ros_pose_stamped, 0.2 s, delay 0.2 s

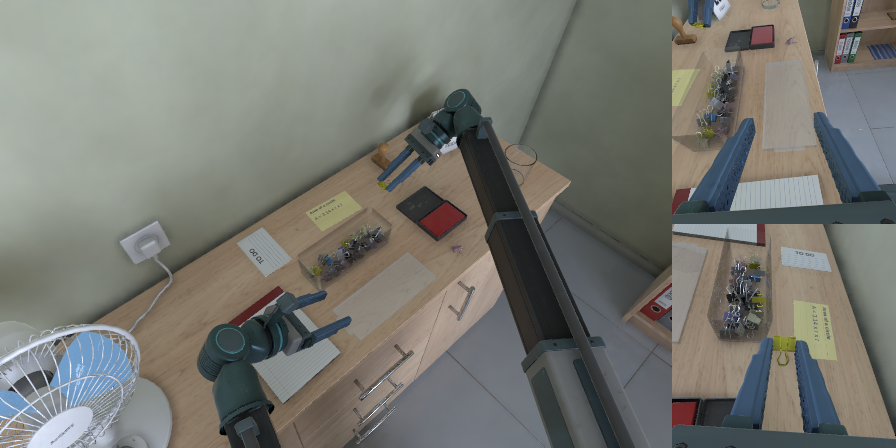R 757 -470 102, 16 79 -60, 99 -11 12, 22. L 576 -152 121, 0 -86 -52, -100 0 0, 60. Camera 275 67 858, 48 -38 -79, -64 -77 -2
right_pose: {position: {x: 0.7567, y: -0.4704, z: 0.1018}, orientation: {x: -0.648, y: -0.615, z: -0.368, w: 0.260}}
right_gripper: {position: 0.0221}
left_pose: {position: {x: 0.5761, y: -0.1523, z: 0.1215}, orientation: {x: 0.616, y: -0.615, z: 0.349, w: 0.347}}
left_gripper: {position: 0.0600}

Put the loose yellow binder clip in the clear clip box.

right_pose: {position: {x: 0.7412, y: -0.4260, z: 0.1076}, orientation: {x: -0.731, y: -0.501, z: -0.382, w: 0.262}}
right_gripper: {position: 0.0122}
left_pose: {position: {x: 0.5762, y: -0.1523, z: 0.1214}, orientation: {x: 0.617, y: -0.615, z: 0.348, w: 0.346}}
